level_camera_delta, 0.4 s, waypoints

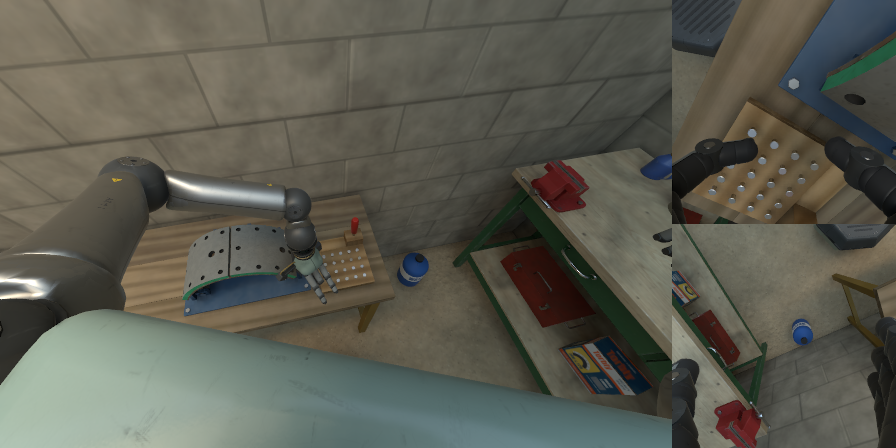R 536 291 142, 0 100 0, -98 0 17, 126, tips 0 -75 145, 23 74 147, 0 74 147, -23 74 147. L -85 728 302, 0 100 -1, -66 0 75, 47, tips 0 39 137, 23 -102 129, 0 -25 131, -23 -100 131. Base. Head 10 56. Camera 1651, 0 83 56, 100 0 0

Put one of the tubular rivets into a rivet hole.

R501500500 L557552496500443500481t500485492i500500500m500507500r500497497 B500500500 E499500
